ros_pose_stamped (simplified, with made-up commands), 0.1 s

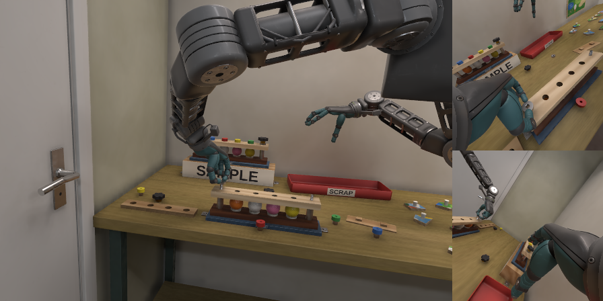R 355 -261 1097, 38 32 -87, 67 55 50, 96, tips 15 -12 123, 21 106 124, 4 106 125, -13 107 122. L 445 204 963, -25 0 -97, -19 98 4, 10, tips 18 -29 107, 18 -63 108, 6 -45 64, -10 -42 56. Base. Camera -126 874 1263, 63 -75 -22, -76 -65 6
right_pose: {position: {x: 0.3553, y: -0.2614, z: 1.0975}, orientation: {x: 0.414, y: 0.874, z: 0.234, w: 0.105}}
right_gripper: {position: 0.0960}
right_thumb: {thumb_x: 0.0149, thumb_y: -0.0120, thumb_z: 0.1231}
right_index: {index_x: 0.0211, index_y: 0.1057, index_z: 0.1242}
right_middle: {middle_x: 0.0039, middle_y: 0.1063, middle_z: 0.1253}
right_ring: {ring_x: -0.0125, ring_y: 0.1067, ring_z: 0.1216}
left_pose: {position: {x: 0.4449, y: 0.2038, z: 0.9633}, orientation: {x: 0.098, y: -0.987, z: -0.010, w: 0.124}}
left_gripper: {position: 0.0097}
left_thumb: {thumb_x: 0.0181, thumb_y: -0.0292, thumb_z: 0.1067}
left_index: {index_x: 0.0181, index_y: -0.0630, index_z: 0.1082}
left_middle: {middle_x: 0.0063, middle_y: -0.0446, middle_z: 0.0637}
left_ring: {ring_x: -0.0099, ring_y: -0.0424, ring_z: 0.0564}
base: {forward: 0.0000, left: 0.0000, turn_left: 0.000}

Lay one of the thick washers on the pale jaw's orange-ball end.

right_pose: {position: {x: 0.3549, y: -0.2612, z: 1.0973}, orientation: {x: 0.414, y: 0.874, z: 0.234, w: 0.105}}
left_pose: {position: {x: 0.4442, y: 0.2036, z: 0.9594}, orientation: {x: 0.098, y: -0.987, z: -0.010, w: 0.124}}
left_gripper: {position: 0.0000}
left_thumb: {thumb_x: 0.0179, thumb_y: -0.0341, thumb_z: 0.1034}
left_index: {index_x: 0.0196, index_y: -0.0541, index_z: 0.1034}
left_middle: {middle_x: 0.0063, middle_y: -0.0446, middle_z: 0.0636}
left_ring: {ring_x: -0.0098, ring_y: -0.0417, ring_z: 0.0562}
base: {forward: -0.0001, left: -0.0001, turn_left: 0.000}
